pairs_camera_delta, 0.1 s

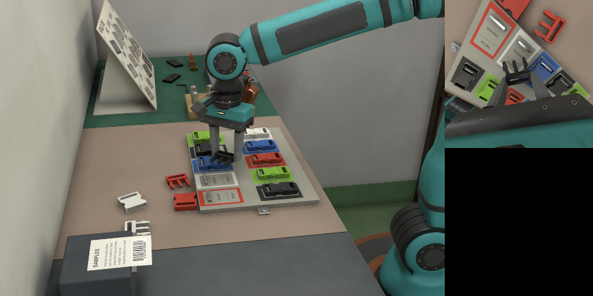R 10 11 1155, 1 89 46, -87 -22 44, 46. Camera 614, -1 -88 -47

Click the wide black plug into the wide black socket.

position x=+12 y=-26 z=+50 rotation rx=+0.8 ry=+20.5 rz=+10.5 grip=-15
